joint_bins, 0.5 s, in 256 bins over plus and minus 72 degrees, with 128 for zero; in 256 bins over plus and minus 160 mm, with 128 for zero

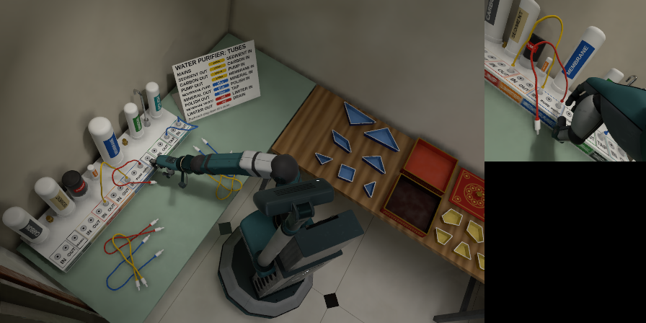R joints -49 14 116 -5 13, 432 455 127, 11 33 -94, 75 59 29, 15, tips 17 26 107, 17 68 108, 6 44 74. Torso joints 480. Base. Camera -260 534 1580, 38 -26 -89, -37 -92 11

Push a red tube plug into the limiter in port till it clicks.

124 132 115 148 90 41 128 128 128 128 128 128 128 128 128 128 128 128 128
